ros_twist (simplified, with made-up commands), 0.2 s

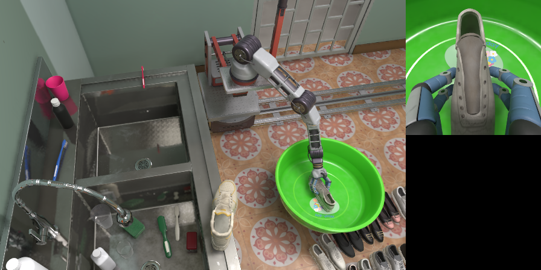R 898 390 277, 68 5 -73, 9 -100 1, 53, tips 18 -35 145, 18 34 146, -18 40 146, -18 -41 146. Base. Camera 1707 -460 2147, -59 8 -80, 17 99 -2

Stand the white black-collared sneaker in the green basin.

twist: {linear: {x: -0.002, y: -0.002, z: -0.043}, angular: {x: 0.00, y: 0.00, z: 0.00}}
gripper: {position: 0.038}
thumb: {thumb_x: 0.000, thumb_y: 0.000, thumb_z: 0.000}
index: {index_x: 0.000, index_y: 0.000, index_z: 0.000}
middle: {middle_x: 0.000, middle_y: 0.000, middle_z: 0.000}
ring: {ring_x: 0.000, ring_y: 0.000, ring_z: 0.000}
cmd_vel: {linear: {x: 0.000, y: 0.000}, angular: {z: 0.00}}
